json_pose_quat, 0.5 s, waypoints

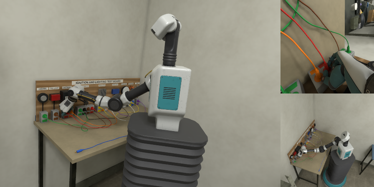R 667 -369 48, 32 -63 -70, 41 76 -50, 7, tips 20 32 107, 18 62 108, 6 45 63, -10 43 56, -22 41 51. Base. Camera 103 879 555, 3 -97 -22, -99 -5 12
{"arm": {"position": [0.667, -0.369, 0.048], "rotation": [0.229, 0.150, 0.911, -0.310], "gripper": 0.007, "thumb": [0.020, 0.032, 0.107], "index": [0.018, 0.062, 0.108], "middle": [0.006, 0.045, 0.063], "ring": [-0.010, 0.043, 0.056], "little": [-0.022, 0.041, 0.051]}, "base": [0.000, 0.000, 0.000]}

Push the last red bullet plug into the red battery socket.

{"arm": {"position": [0.661, -0.365, 0.046], "rotation": [0.207, 0.176, 0.910, -0.312], "gripper": 0.009, "thumb": [0.020, 0.029, 0.107], "index": [0.018, 0.063, 0.108], "ring": [-0.010, 0.042, 0.056]}, "base": [0.000, 0.000, 0.001]}
